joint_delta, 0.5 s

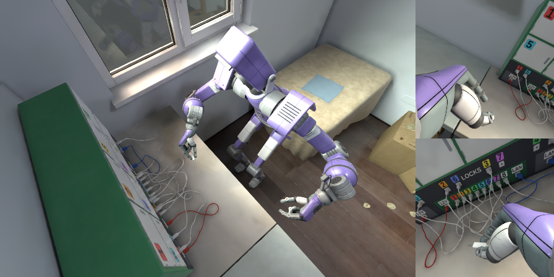R joints 60 38 -31 137 36 -83 106, 481 -54 113, 17 77 -61, 87 -41 -28, 2, tips 16 34 124, 16 57 126, 7 44 65, -10 42 58. L joints -4 37 66 126 95 -68 38, 359 402 163, 42 -73 -54, -86 -50 0, 12, tips 15 -27 124, 15 -66 126, 7 -43 74, -10 -40 66. Torso joints 343. Base. Camera 674 400 1006, -30 -45 -84, -76 64 -7

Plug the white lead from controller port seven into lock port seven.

R536481525471428388634498t500507498i501493498m500500500r500500500 L500500500500500500500501t500500501i500500500m500500500r500501500 B500500500
